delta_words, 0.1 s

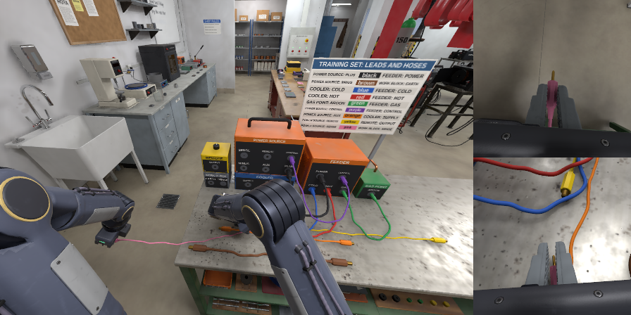R 95 647 419, 69 71 18, 25 0 -97, 8. L -444 607 329, -45 89 4, 10 0 100, 12. Base. Camera 690, 0 59 81, 100 0 0

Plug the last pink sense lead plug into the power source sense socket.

R right 4 down 16 away 1 ccw 1 open 1 L right 0 close 11 B500500500
